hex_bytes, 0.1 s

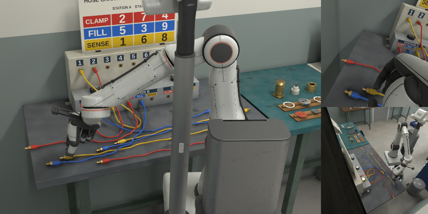R -310 859 1215, -32 94 -8, -16 3 99, 12, tips 24 43 154, 25 90 157, 9 62 106, -14 57 94, -30 56 84. Base. Camera 926, 1 49 87, 100 -2 0

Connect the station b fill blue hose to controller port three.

83B7F088F8097FF792E92800800800800800800800800800800800800800800800800800800
